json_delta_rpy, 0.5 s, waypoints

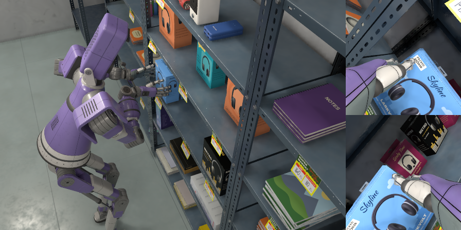R 459 256 138, 66 72 -19, 70 -69 -20, 34, tips 68 88 87, 32 132 108, 6 141 114, -21 133 109. L 458 305 138, 65 -73 -19, -70 -68 21, 33, tips 69 -88 86, 32 -132 108, 5 -140 115, -21 -133 109. Base. Camera -59 -1254 1467, 27 65 -71, 92 -38 0

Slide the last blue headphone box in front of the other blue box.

{"right": {"position": {"x": 1.7, "y": 18.7, "z": -12.4}, "rotation": {"roll": 0.4, "pitch": 0.0, "yaw": 1.6}, "grip": 0.18, "thumb": {"thumb_x": 0.2, "thumb_y": -0.2, "thumb_z": 0.1}, "index": {"index_x": -0.3, "index_y": -11.1, "index_z": 6.1}, "middle": {"middle_x": 0.0, "middle_y": -2.6, "middle_z": 2.0}, "ring": {"ring_x": 1.8, "ring_y": -8.6, "ring_z": 5.6}}, "left": {"position": {"x": 3.4, "y": 7.5, "z": -10.7}, "rotation": {"roll": -0.5, "pitch": -0.5, "yaw": -1.5}, "grip": 0.19, "thumb": {"thumb_x": 0.3, "thumb_y": 0.1, "thumb_z": 0.0}, "index": {"index_x": 0.1, "index_y": 9.6, "index_z": 7.7}, "middle": {"middle_x": 1.1, "middle_y": 2.0, "middle_z": 1.4}, "ring": {"ring_x": 2.0, "ring_y": 8.0, "ring_z": 5.0}}, "base": {"forward": -0.1, "left": 0.0, "turn_left": 0.0}}
